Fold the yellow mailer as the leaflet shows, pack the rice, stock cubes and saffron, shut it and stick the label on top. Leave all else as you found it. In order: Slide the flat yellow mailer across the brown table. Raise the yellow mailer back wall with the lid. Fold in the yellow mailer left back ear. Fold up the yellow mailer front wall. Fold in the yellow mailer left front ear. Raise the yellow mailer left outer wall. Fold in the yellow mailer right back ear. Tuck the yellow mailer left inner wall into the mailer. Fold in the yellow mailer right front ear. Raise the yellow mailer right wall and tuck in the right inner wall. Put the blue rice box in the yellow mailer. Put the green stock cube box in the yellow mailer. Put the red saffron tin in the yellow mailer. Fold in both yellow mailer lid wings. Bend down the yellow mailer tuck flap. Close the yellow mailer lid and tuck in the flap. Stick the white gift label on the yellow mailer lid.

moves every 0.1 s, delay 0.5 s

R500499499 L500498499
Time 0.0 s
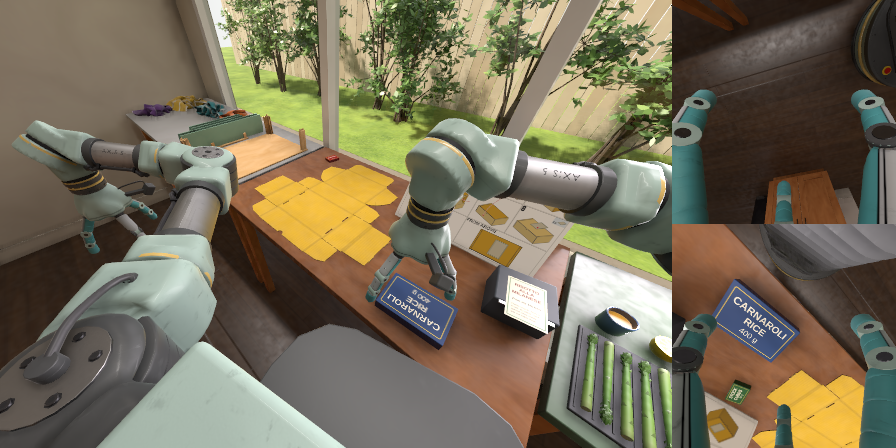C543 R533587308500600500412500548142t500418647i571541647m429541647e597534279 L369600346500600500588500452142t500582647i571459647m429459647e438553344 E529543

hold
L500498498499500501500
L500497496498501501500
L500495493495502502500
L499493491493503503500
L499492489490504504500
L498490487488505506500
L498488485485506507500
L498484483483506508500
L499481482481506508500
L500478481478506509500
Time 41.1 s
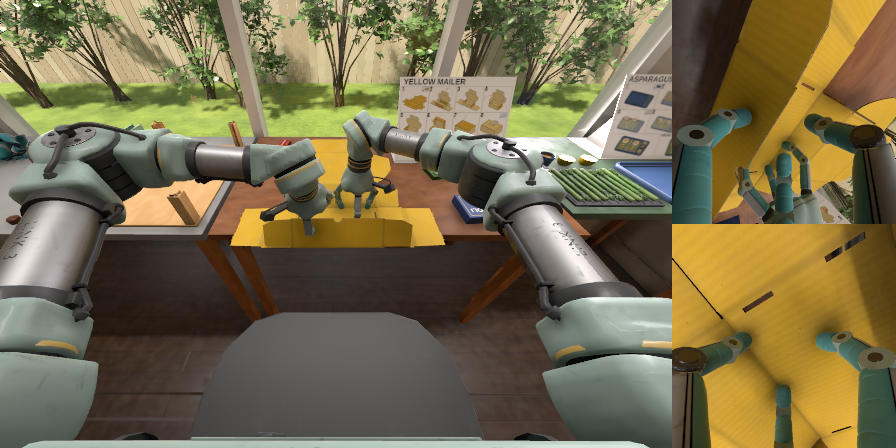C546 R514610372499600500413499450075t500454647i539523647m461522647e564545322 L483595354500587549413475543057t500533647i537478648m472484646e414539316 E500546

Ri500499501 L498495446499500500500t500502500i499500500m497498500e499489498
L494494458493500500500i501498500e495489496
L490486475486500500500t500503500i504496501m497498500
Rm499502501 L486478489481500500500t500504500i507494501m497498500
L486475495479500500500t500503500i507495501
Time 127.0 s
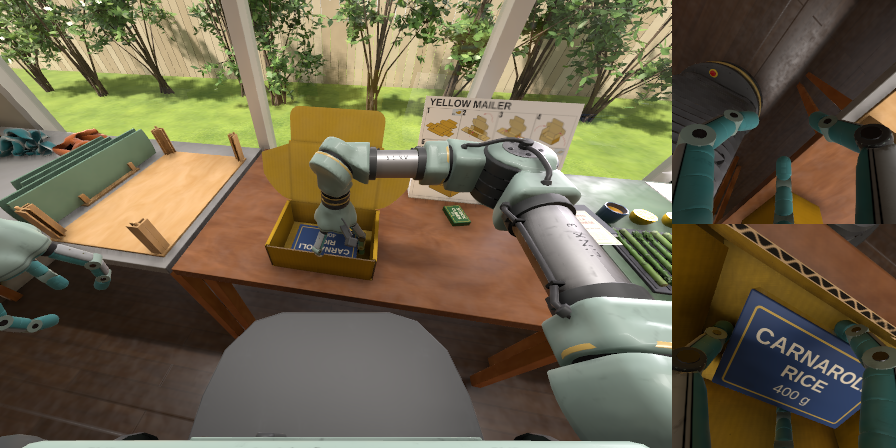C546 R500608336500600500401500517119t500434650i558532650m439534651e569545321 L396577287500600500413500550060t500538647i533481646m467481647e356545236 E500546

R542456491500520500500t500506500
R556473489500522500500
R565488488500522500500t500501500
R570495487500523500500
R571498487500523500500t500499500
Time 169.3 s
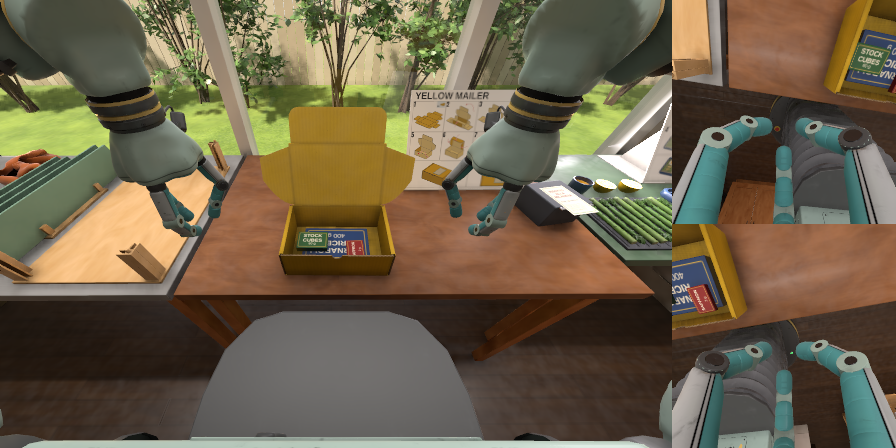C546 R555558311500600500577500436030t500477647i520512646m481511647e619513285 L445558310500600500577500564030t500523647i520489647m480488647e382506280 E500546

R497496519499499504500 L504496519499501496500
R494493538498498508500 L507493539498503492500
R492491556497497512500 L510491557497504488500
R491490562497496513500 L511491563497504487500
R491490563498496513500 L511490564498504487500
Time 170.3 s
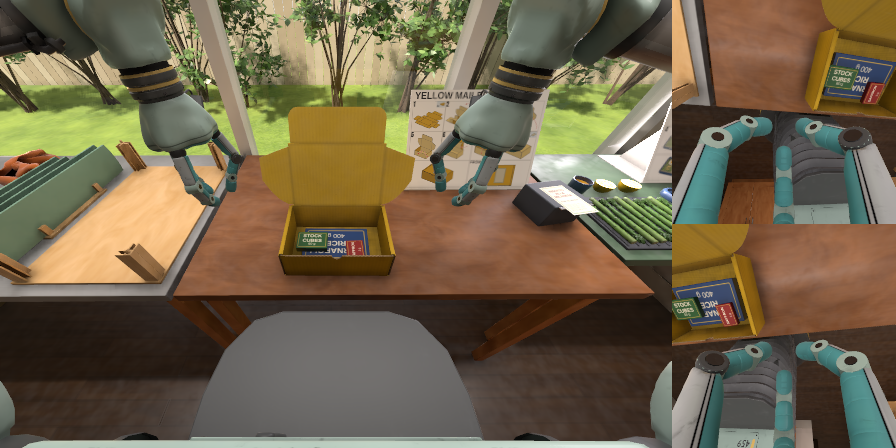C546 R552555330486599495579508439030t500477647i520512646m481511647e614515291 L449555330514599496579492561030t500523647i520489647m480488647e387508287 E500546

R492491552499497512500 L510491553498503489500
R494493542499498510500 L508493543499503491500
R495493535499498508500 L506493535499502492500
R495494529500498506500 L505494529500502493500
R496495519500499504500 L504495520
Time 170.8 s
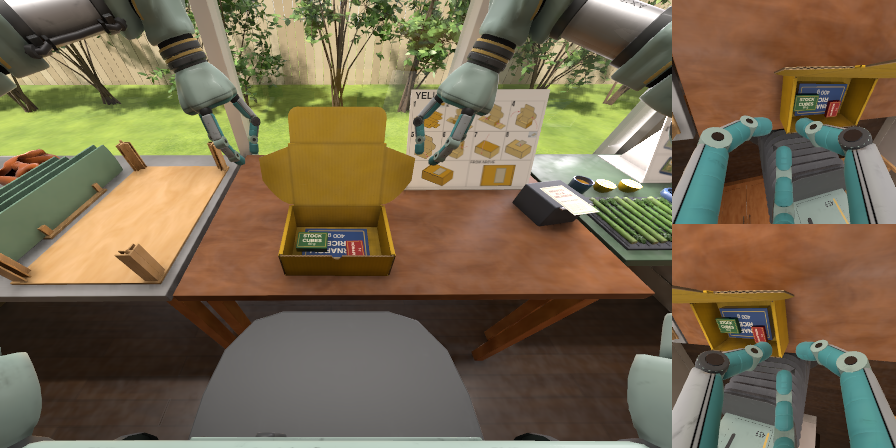C546 R548551355468594490579520443030t500477647i520512646m481511647e600515302 L454551355532594490580479557030t500523647i520489647m480488647e402510300 E500546

hold
R499498501
hold
hold
hold
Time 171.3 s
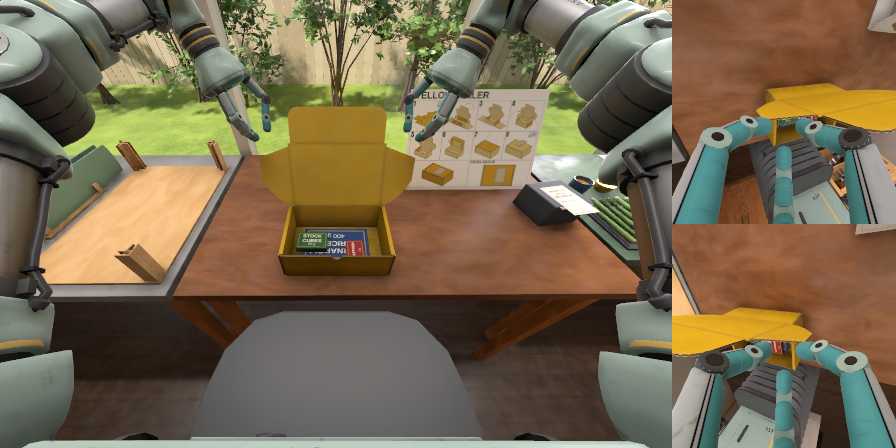C546 R545549370458590487578528445030t500477647i520512646m481511647e582515311 L457549371542590487579471554030t500523647i520489647m480488647e421513310 E500546

hold
R500500497
R500500496 L501500495
R500500495
L501500495
R499500496
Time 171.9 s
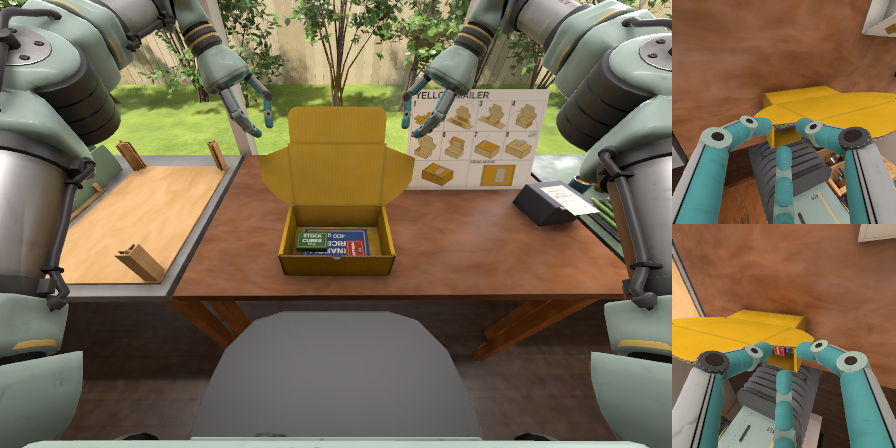C546 R545549371458590487578529445030t500477647i520512646m481511647e580515311 L457548372542590487579471554030t500523647i520489647m480488647e424513311 E500546

hold
hold
hold
R496511494 L504511493
R492522490 L509522489
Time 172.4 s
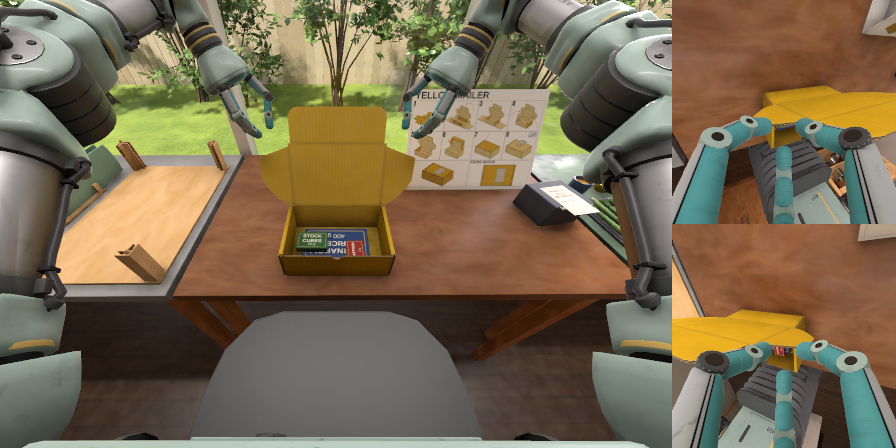C546 R545549371458590487578529445030t500477647i520512646m481511647e581515311 L457549371542590487579471554030t500523647i520489647m480488647e422513311 E500546

R488532487500500499500 L513532485
R486534486 L515534485500500501500
R485534486500499497500 L516534485500500503500
R485533486500500496500 L515533487500499505500
R489524490498505494500 L511525490498495506500
R494514494496511494500 L506515494496489506500
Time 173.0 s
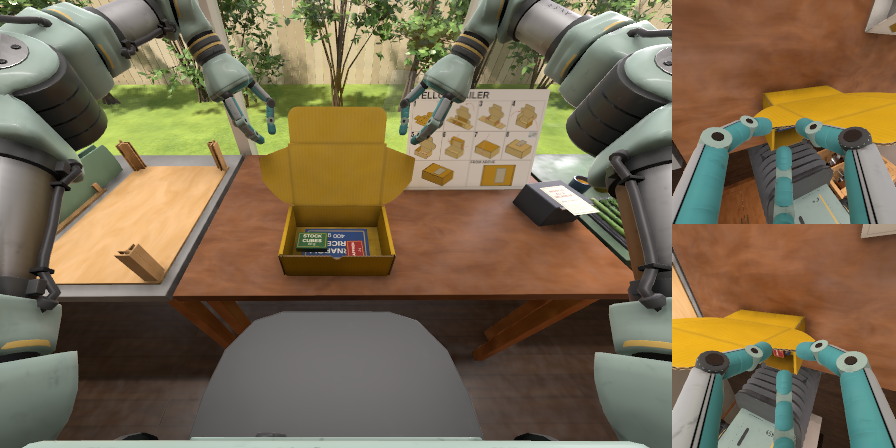C546 R543554369458590487578529445030t500477647i520512646m481511647e586518310 L459554369542590487579471554030t500523647i520489647m480488647e416516310 E500546

R498505498494516494500 L502506497494484506500
R500502499493519494500 L500501499493481506500
R500500500492520494500 L499500500492480506500
R501500500492521494500 L499499500492480506500
R501499500492520494500 L499499500492480506500
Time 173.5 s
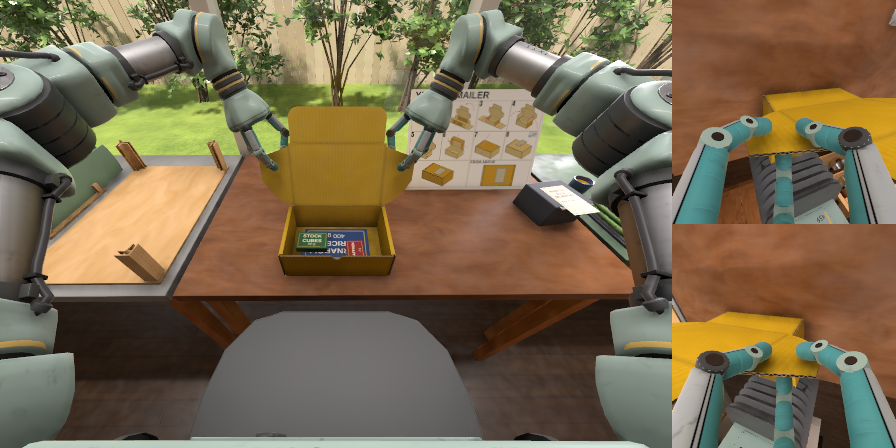C546 R538566365462592487579524443030t500477647i520512646m481511647e591524310 L464566365537592487579476556030t500523647i520489647m480488647e411520309 E500546

R501499499493520494500 L499499499493479506500
R500498497495521494500 L500499497495478506500
R500498494497523494500 L500498494496477506500
R500497492498524494500 L500497492498477506500
R500496491498524494500 L500496491498476506500
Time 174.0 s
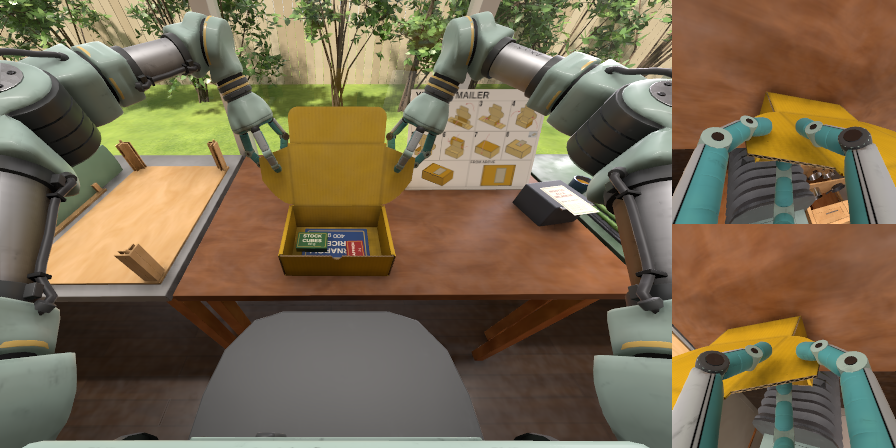C546 R538567365467593487562511422030t500477647i520512646m481511647e590524311 L464567366533593487563489577030t500523647i520489647m480488647e413520310 E500546

R500496491498524494500 L500496491499476506500
R499496491498524494500 L501496491499476506500i499499500
R499496491499524494500 L501496491499476506500
R499496491499524494500i498501500 L501496491498476506500i497499499m500502499
R498496491498524494500m499497500 L502496491498476506500e502490497
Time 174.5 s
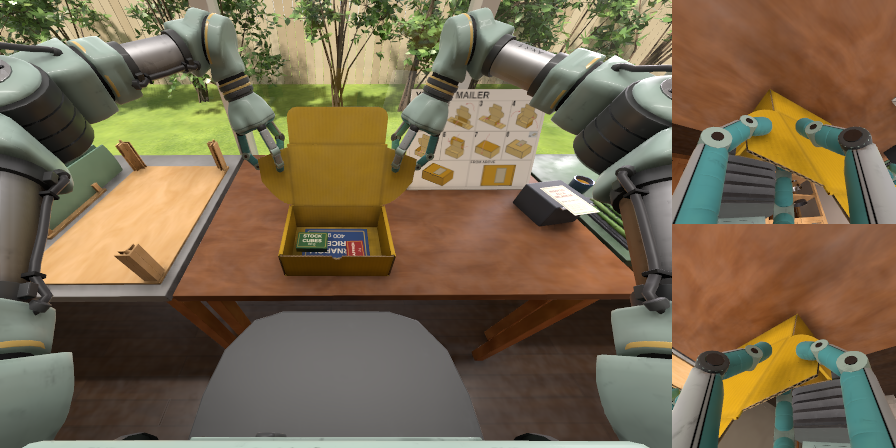C546 R538567364471595490536501407030t500477647i520511646m480512647e591523310 L464567365529595490537499593030t500523647i521489647m480488647e412518309 E500546

R497496491498524494500i496502500 L503496491498476506500i496498499m500503499e505490499
R496496492497524494500 L504496492498476506500i496498499
R495496492498524494500i495503499m500496499 L505496492498475506500i495498499m500503500
R495497492497525494500i495503499 L505496492497475506500i495498499
R494497492498525494500i495503499 L505496492497475506500i495498499
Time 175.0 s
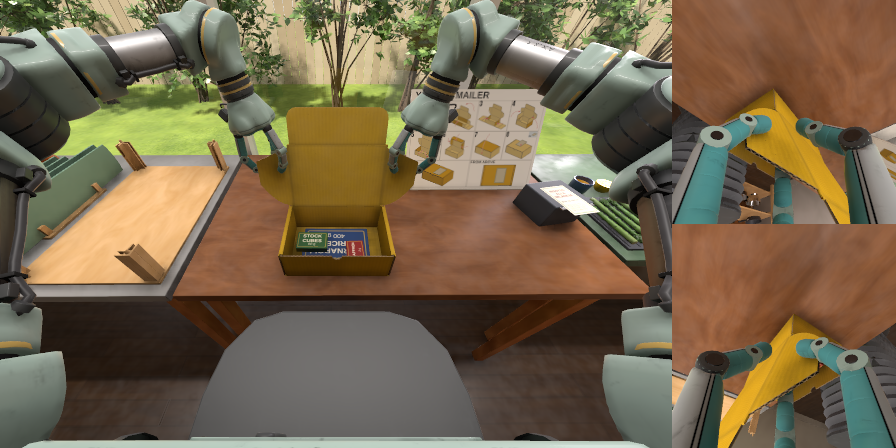C546 R539566361478597498500498400032t500477647i522510647m480514647e595522308 L464566362522597497501502600031t500523647i522490647m480487647e408515306 E500546

R495497492497525494500i495502499 L505496492497476506500m501500500
R495496492498524494500 L505496492498476506500i496499499m500499500
R494497492498524495500 L506497492498476505500
R493497493499524495500 L506497493499475505500
R493497494499525496500m502499499 L507497493499475504500
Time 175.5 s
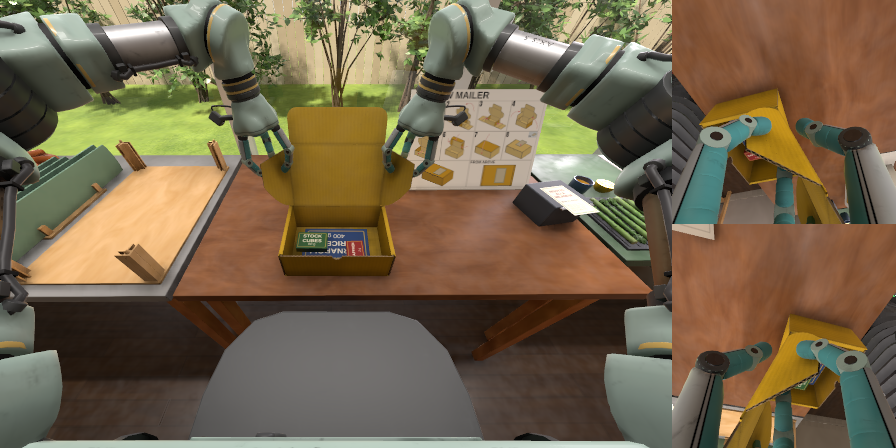C546 R537566359485599500470496405031t500477647i521512647m479511647e594520307 L465565359515599500470504595030t500523647i521488647m480489647e409512305 E500546

R493497495500525496500 L507497494500475504500
R493497495500525497500i497501499 L507498494500475503500
R492498495500525497500m503499499 L508498495500476503500i499498500
R492498495500525497500 L508498495500476503500
R492498495500525497500 L508498495500476503500
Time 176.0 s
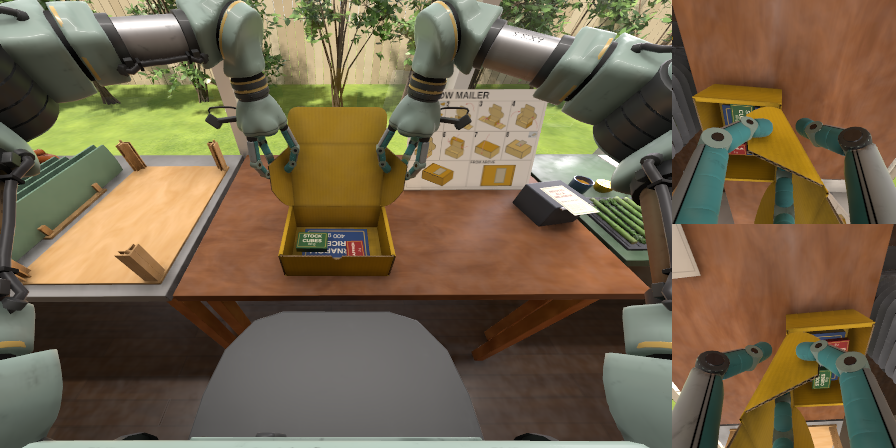C546 R535565356493600502437497422030t500477647i519512647m479511647e591517308 L467565357507600502437503578029t500523647i519489646m480489647e413509305 E500546

R492498495501525497500 L508498495501475503500i500498501
R492498496502525497500 L508498496502475503500i501498501
R492499497503525498500i498501500 L509499497503475502500
R492499498504524498500 L509499497503475502500
R492499499504524498500i499501500 L509499498504475502500i501497501
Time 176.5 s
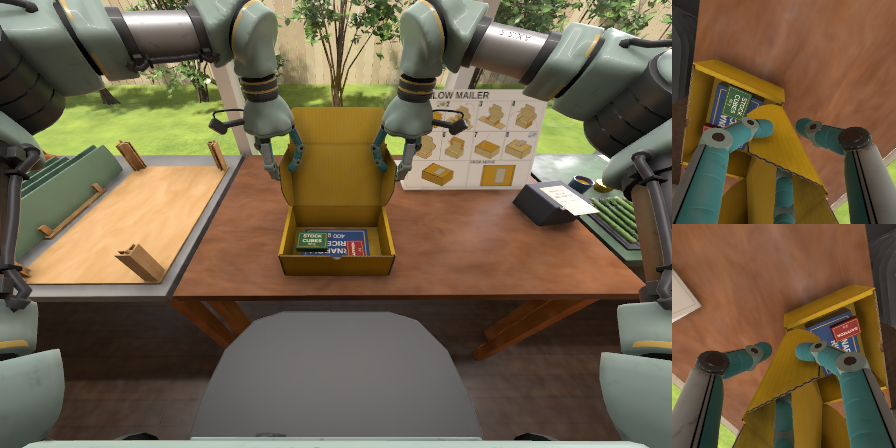C546 R532564355498600503414500449030t500477647i519512646m480511646e588517309 L470564355502600503415500552029t500523647i518489646m480489647e416507306 E500546

R491499499504524498500 L509500498504476502500i502497501
R491500499504525498500i499502500 L509499498504476502500
R491500498504524498500 L508500498504477502500
R494499498503517499500 L506499499503483501500
R497499498 Li502497500
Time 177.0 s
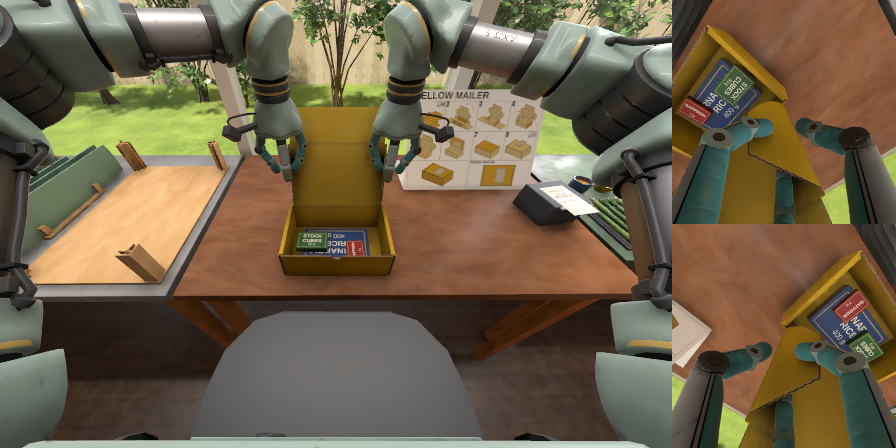C546 R529564354503600507402505480030t500477647i519511646m480512646e585516310 L473564354497600507402496520029t500523647i518489646m480489647e419506307 E500546

Ri500503500
R500499499500501500500
Ri501504501
Rm502497500
R501499499500496500500i502504501 L499499499499504500500i501497501m500501500
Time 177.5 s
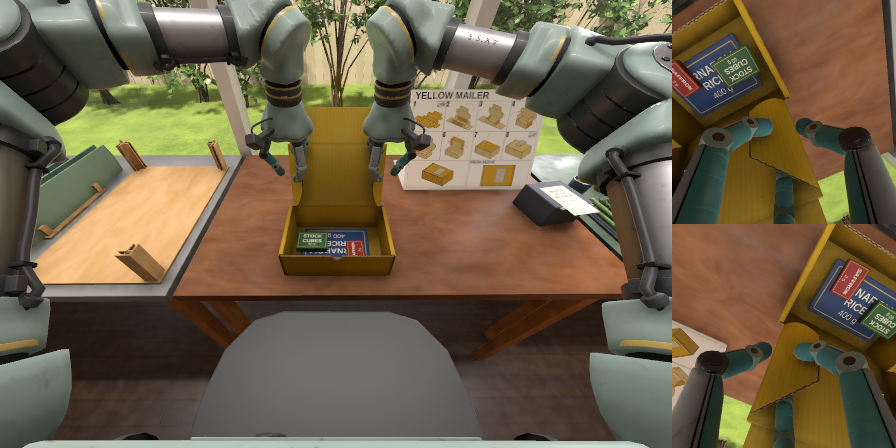C546 R526564354508599510401507508029t500477647i518510646m480512647e581516312 L476564354492599510401493492029t500523647i519489647m480488647e423505307 E500546

R503499499499489500500 L497499499498511500500
R506499499498482501500m502497499 L495499499498518499500
R507498499497478501500i502504501 L493498499497522499500
R508498500496477501500m501497499 L493498500497523499500
R507498500496477501500 L493498500497523499500
R507499500497477501500 L493499500497523499500i499499500
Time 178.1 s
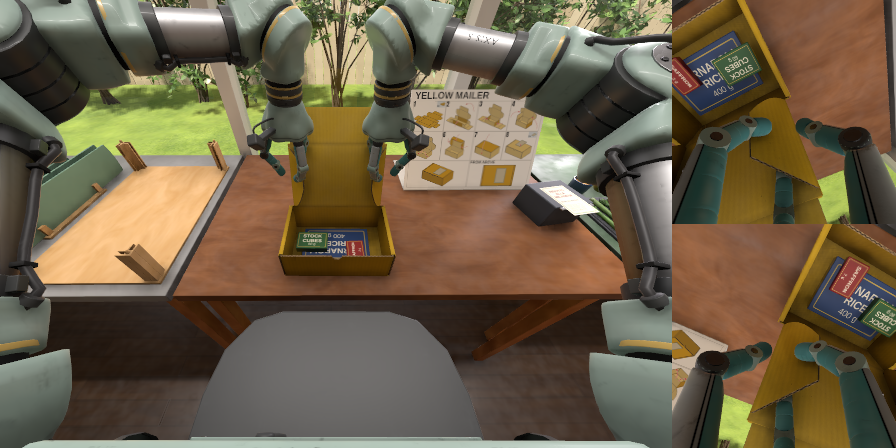C546 R527564354507599510400507505029t500477647i519511646m480512647e581516311 L475564354493599509400493495030t500523647i521488647m480488647e423506307 E500546

R506499500497476502500m500497499 L493499500497524498500
R506499500497476502500 L494499500497524499500i499500500
R506499500497476502500i500502500 L494498500497524499500i499500500
R506499500498477501500i500501500m499499500 L495499500498524499500i498501500
R506499501499476501500 L495499501499524498500
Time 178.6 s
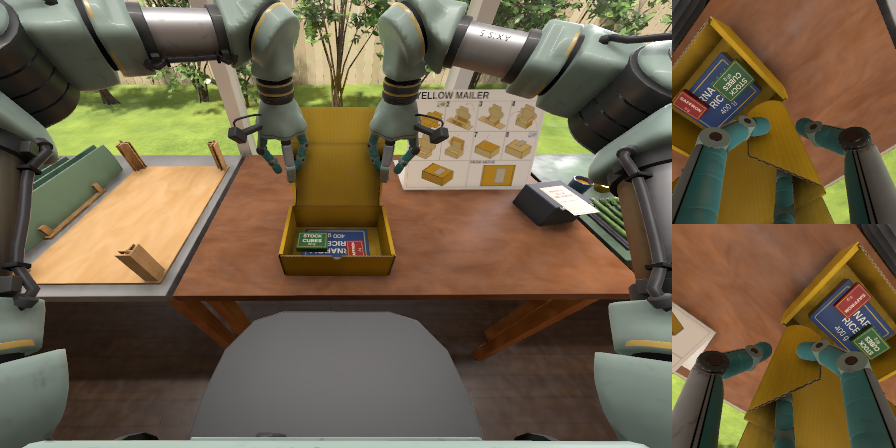C546 R529564354504600507403505477030t500477647i520512647m481511647e584516310 L473564355496600507403495523031t500523647i521487647m480489647e420506307 E500546

R505498501500476501500m499500500 L495499502500524498500
R504498502500476502500 L495499502500524498500
R504499502500476502500i500499500m499502500 L496499502500524498500i499501499
R504499502500476502500 L497499501500524498500
R504499501501476502500 L497499501500524498500
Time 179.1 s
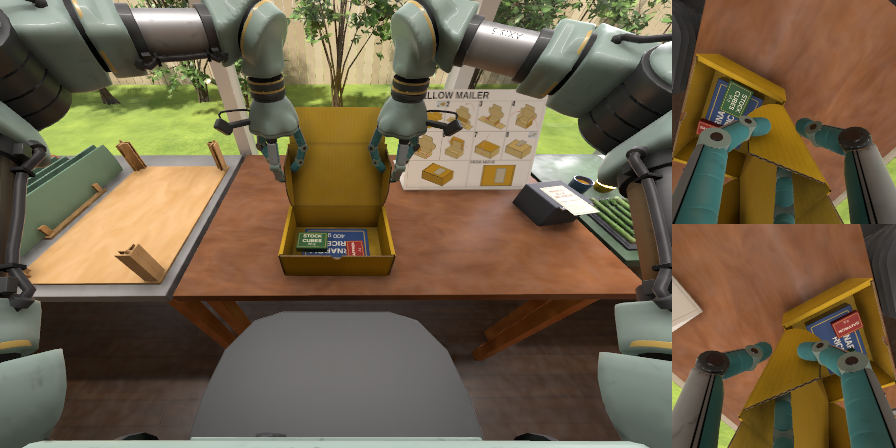C546 R532564355500600503418502443030t500477647i520513647m481510646e586516309 L471564355500600504418498557030t500523647i520488647m480489647e417507306 E500546

R504499501501476502500 L496499501501524498500
R504499501501476502500 L496499501501524498500
R504499501500476502500 L496499501501523498500i501500500
R504495501501477502500 L496495502501523498500
R504488502502477502500 L496488502502523498500
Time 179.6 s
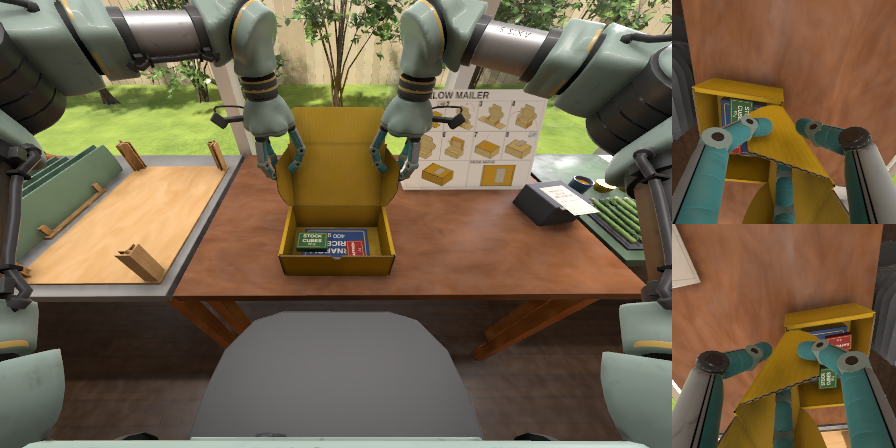C546 R533564356496600502441500419031t500477647i521512647m480511646e588516309 L469564356504600503442500581029t500523647i519489646m480489647e415508306 E500546

R505480503503477503500 L495480503503523498500
R505474503504477503500 L495474502504523497500
R506466504504480503500 L494466503503520497500
R507457505503486502500 L493457505502515498500
R507458504501492501500 L493458504501509499500
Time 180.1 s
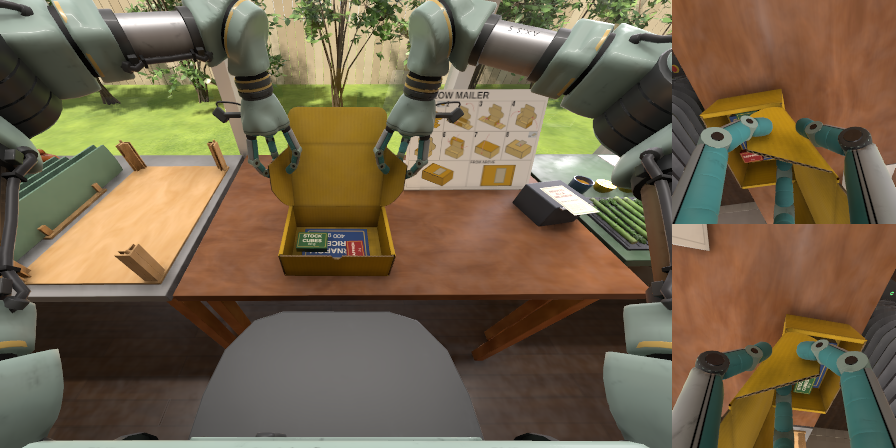C546 R535564357493600502471499404031t500477647i521512647m480511646e590515308 L468564357508600502471501596030t500523647i520489646m480489647e414508305 E500546

R505470502 L496470503
hold
hold
hold
hold
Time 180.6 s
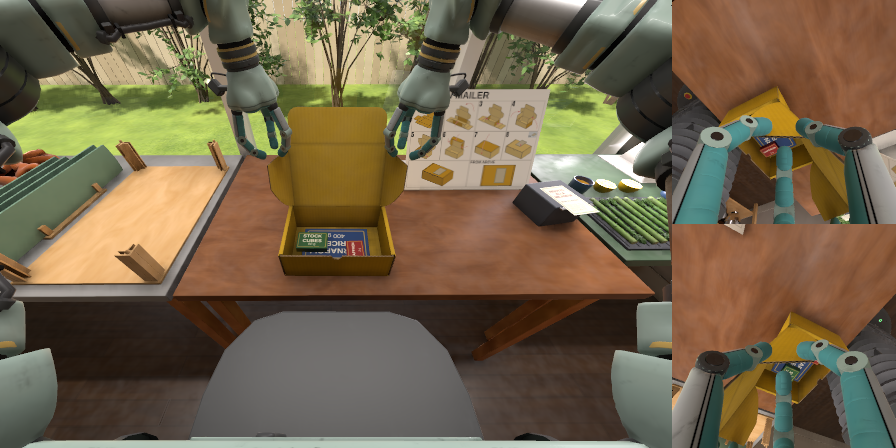C546 R537550359488599503495503400031t500477647i521512647m480511646e589508305 L465550359512599503496497600030t500523647i520489646m480489647e415502303 E500546

L500499498
hold
hold
R500498500
hold
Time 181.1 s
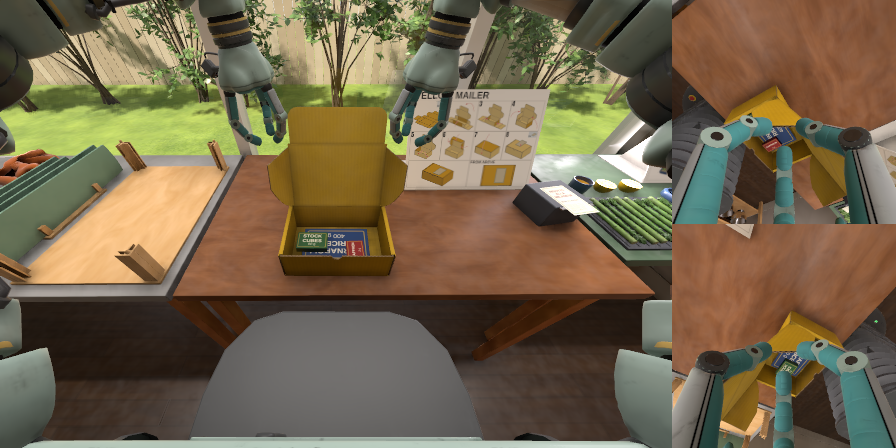C546 R538547359488599503496503400031t500477647i521512647m480511646e587506304 L465547360512599503498497600030t500523647i520489646m480489647e416501302 E500546

hold
hold
hold
R508499498500506497500t500491500i507504500m493504501 L504480501504500502500
R517499498500513493500t500487500i511506500m489507501 L508462505508500503500
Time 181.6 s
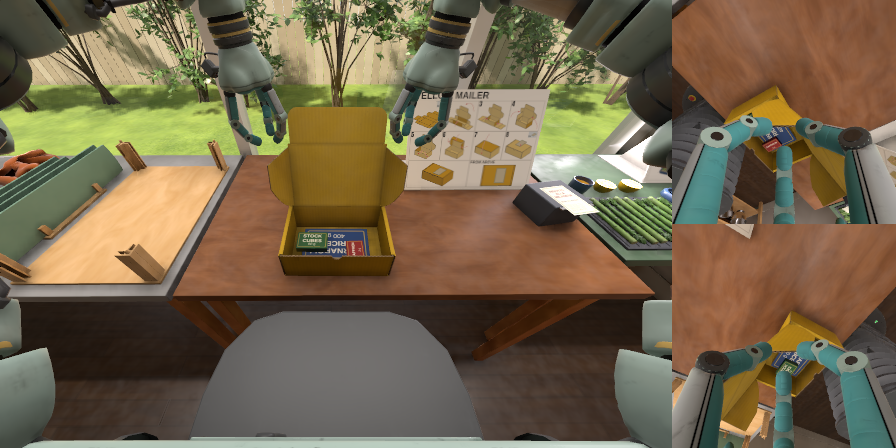C546 R538547360488599503496503400031t500477647i521512647m480511646e587506304 L465547360512599503498497600030t500523647i520489646m480489647e416501302 E500546

R525500499500519490500m490506500 L516448510512500505500
R527502500500521489500i506503500 L522448514513500505500
R524507504499521489500 L532462522513501505500
R519513509499521489500 L539478529513500505500
R513518513499521489500 L547496526513500506500
R508521515500522489500 L550507518512500505500
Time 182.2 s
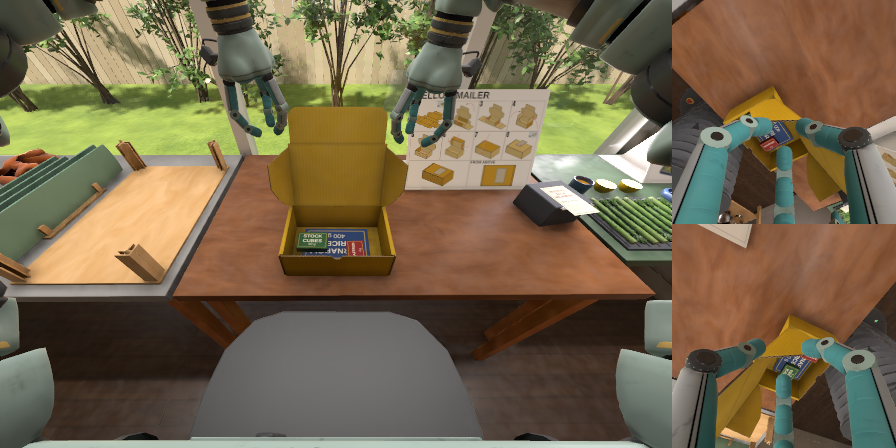C546 R542547360494600504486503401051t500466647i529517647m471517647e588504303 L467538361509599509498491600030t500523647i520489646m480489647e420496300 E500546

R505521516500522489500 L538516505506501504500m500499500
R502520514500520489500 L522521496500501502500
R501514510500514492500 L506526491494500500500
L500527491492500500500
L498520493
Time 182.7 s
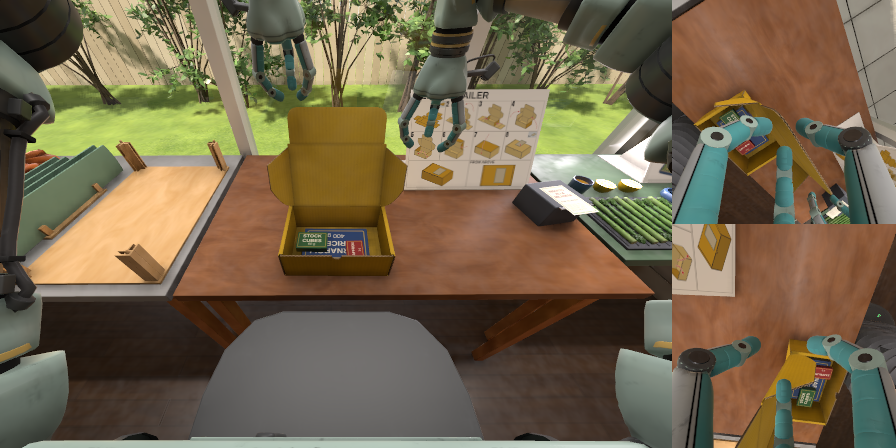C546 R550552364510599502458506409056t500464647i531518647m469518646e583504305 L482530372501596526499474596030t500523647i520489646m480489647e439492302 E500546

hold
hold
Lt500495500i497501500m504503500
Li496502500
Lt500495500i496502500m505503500
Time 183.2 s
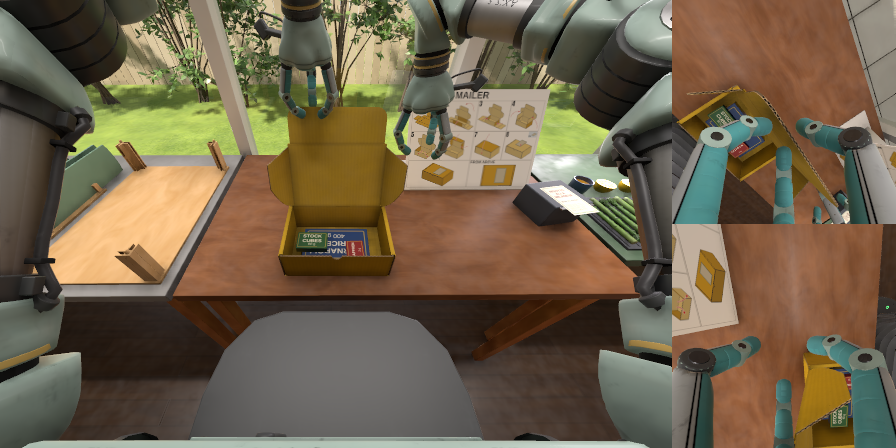C546 R551558368520598499443511419056t500464647i531518647m469518646e577507308 L488539370500598522501478598030t500523647i520489646m480488647e442496305 E500546

Lt500495500i496502500m505503500
Lt500495500i496502500m505503500
Lt500495500i496502500m505503500
Lt500494500i496502500m505503500
Lt500500499i496502500m505503499
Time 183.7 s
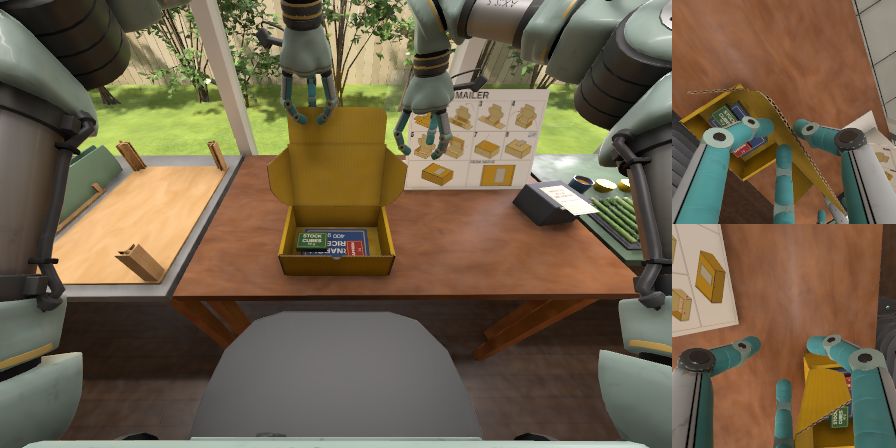C546 R551558368520598499443511419056t500464647i531518647m469518646e577507309 L487540370500598521501479598022t500518647i517490646m484491647e441496305 E500546

Lt500500499i496502500m506504499
Li495503500m506505499
Lm505504499
Li495503500m505504499
Li495503499
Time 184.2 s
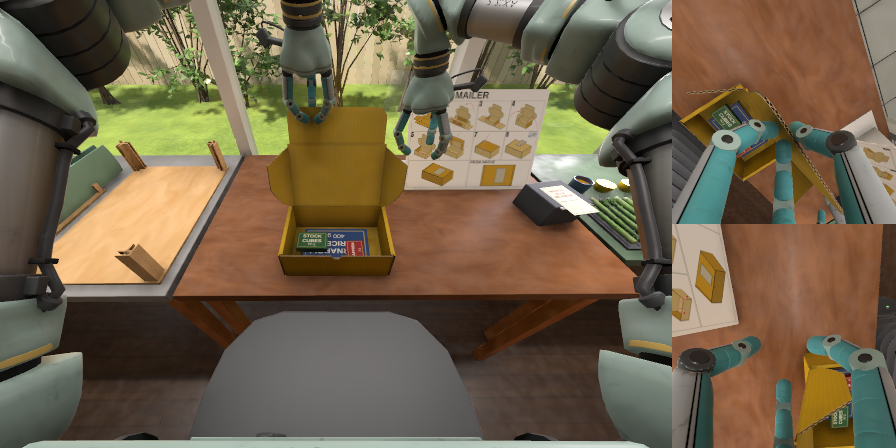C546 R551558368520598499443511419056t500464647i531518647m469518646e577507309 L487540370500598521501479598011t500513648i512493647m489492648e441496305 E500546

Lt500488494i487508491m514510490
Lt500477487i475515479m526516477
Lt500469480i467520467m534521465
Li469519469
Li469519469m533520467
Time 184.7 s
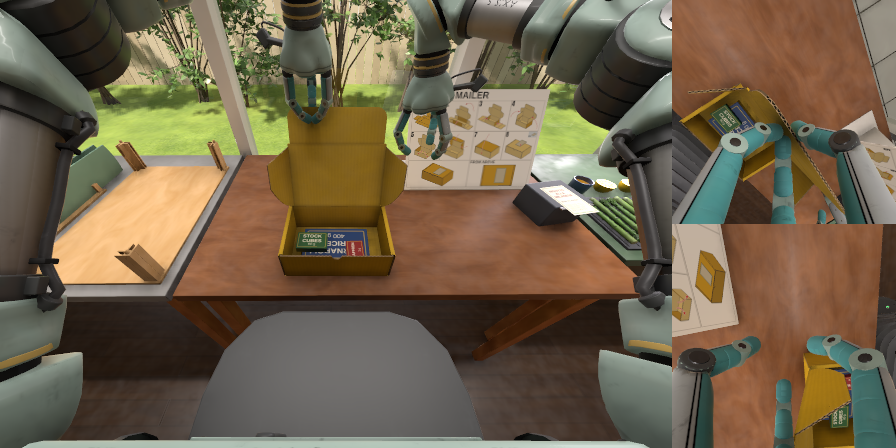C546 R551558368520598499443511419056t500464647i531518647m469518646e577507309 L487540370500598521501479598006t500516648i507495648m493495648e441496305 E500546

hold
hold
L499498490508500500500
L499498480516500500500
L499500471522500500500
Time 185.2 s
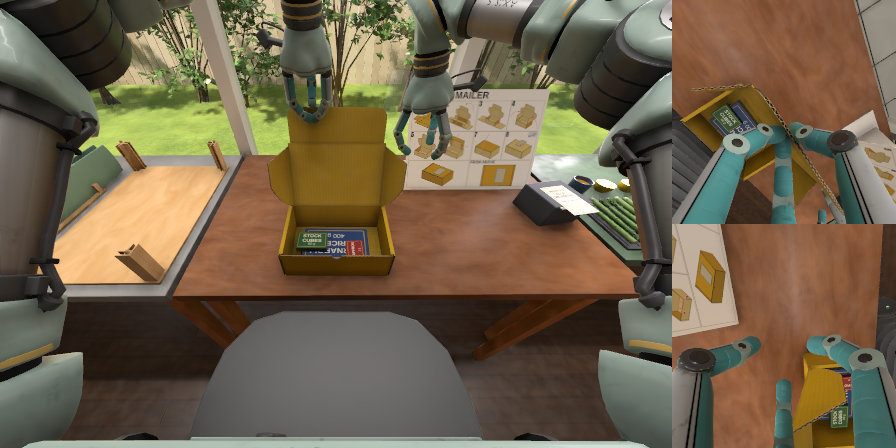C546 R551558368520598499443511419056t500464647i531518647m469518646e577507309 L487540370500598520501480598000t500513646i505496646m496496646e442496305 E500546

L498503467525500499500
L499508468525500499500
L499514471525500499500i469518470
L499520474523500500500
L499523476521500500500t500473482m532519469
L499523478517500500500t500479488i476513480m525515478
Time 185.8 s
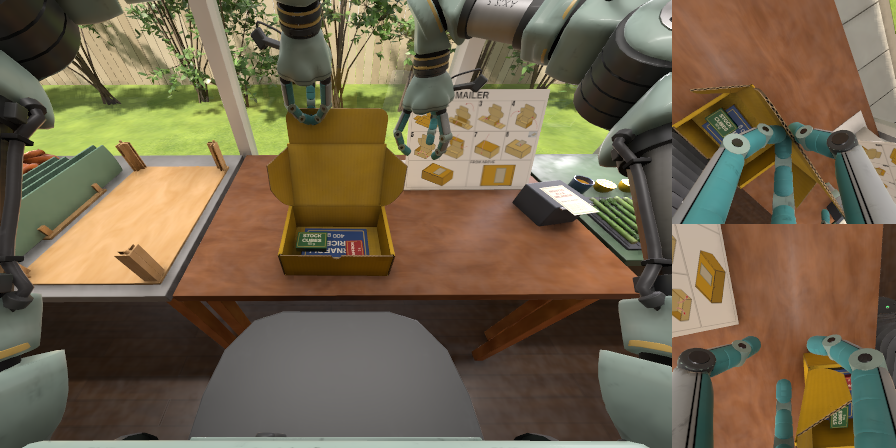C546 R551558368520598499443511419056t500464647i531518647m469518646e577507309 L487540363499592539501461592000t500513646i505497645m496497646e430493301 E500546

L499523480514500500500t500493497i492504494m508504493
L499523483512500500500t500502501i505497501m494496500
L499524486511500500500t500505502i507495501m492495500
L499524489510500500500t500506502i508496501m492496501
L499524491510500500500t500505501m494497501e511505507
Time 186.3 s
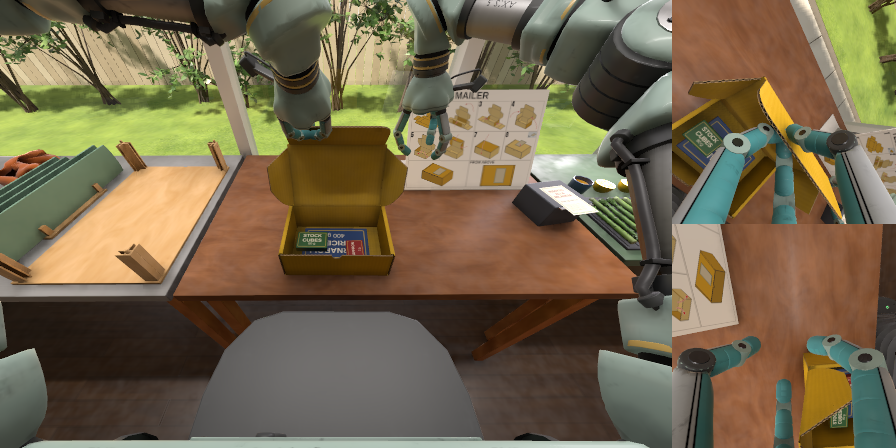C546 R551558368520598499443511418056t500464647i531518647m469518646e576507309 L487545354500575566500434575000t500510645i505498645m496498646e420491297 E500546

L499525493510499500500t500505500i505497500m495497500
L499524495510499501500m496498500
L499518497
L499509499t500501499i504498501m496498501
L499494500501500500500m497499500
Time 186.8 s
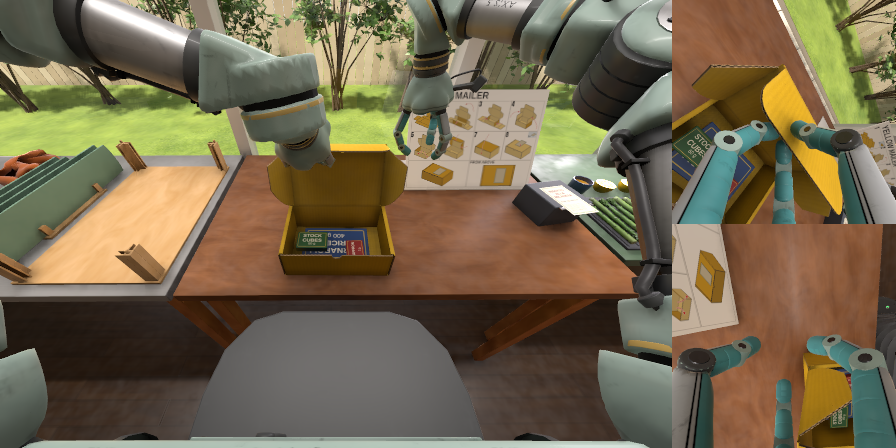C546 R551558368520598499443511419056t500464647i531518647m469518646e577507309 L487553349501563578500422563016t500519647i513493646m487492647e421492298 E500546

L499481502t500501498i505497500m496498500
L499472507m497498500
L499471512t500502499i504498500m496497500
L500473519t500502499i503498500m496498500
L496478522t500505500i505497500m495497500
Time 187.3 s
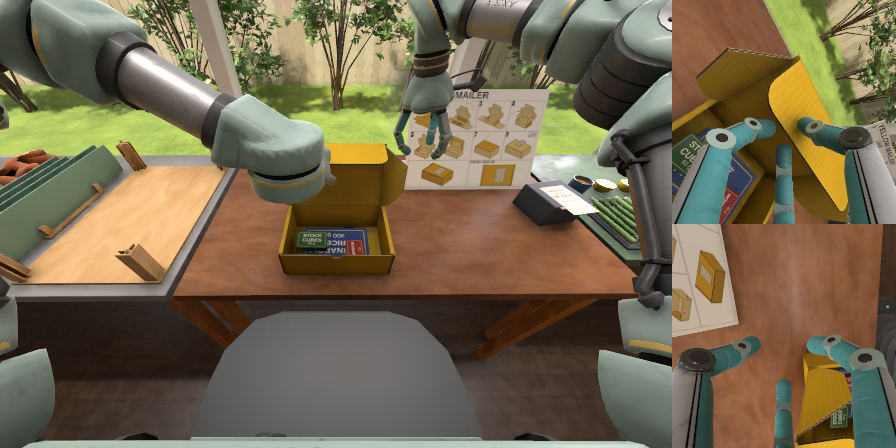C546 R551558368520598499443511419056t500464647i531518647m469518646e576507309 L487559348500556583500417556028t500525647i518490647m482490647e425493300 E500546

L478483516t500511500i509495500m491495500
L457489506t500509501e456505485
L441492498499499500500t500505501e443507477
L437494494497498500500t500500501e443508474
L448495495492494499500t500499500
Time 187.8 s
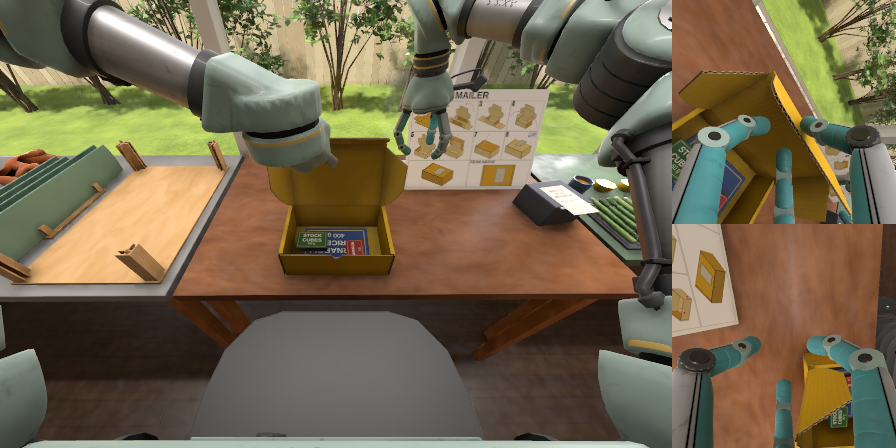C546 R551558368520598499443511419056t500464647i531518647m469518646e576507309 L487548353500556583500417556039t500529646i523487646m477487647e422491297 E500546

L462496497487490498500
L474496499483487498500
L479497500481485498500
L480499501481485498500
L480501504481485498500
